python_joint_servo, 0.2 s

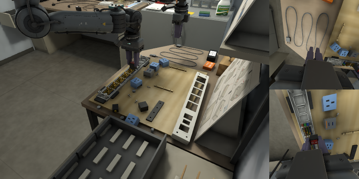R joints -8 14 -56 102 -16 -86 -18, 188 5 89, 0 0 -100, 100 0 0, 29. L joints -21 -5 12 115 -5 -93 -8, 301 297 143, 0 0 -100, 0 -100 0, 10. Torso joints 647. Base. Camera 594 -638 531, -41 66 -63, 86 51 -3
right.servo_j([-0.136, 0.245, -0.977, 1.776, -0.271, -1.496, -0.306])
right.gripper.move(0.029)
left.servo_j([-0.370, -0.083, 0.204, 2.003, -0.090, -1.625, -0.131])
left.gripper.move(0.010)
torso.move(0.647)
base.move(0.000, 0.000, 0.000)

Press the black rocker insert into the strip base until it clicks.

right.servo_j([-0.065, 0.166, -1.118, 1.677, -0.221, -1.496, -0.230])
right.gripper.move(0.000)
left.servo_j([-0.371, -0.084, 0.205, 2.003, -0.090, -1.625, -0.132])
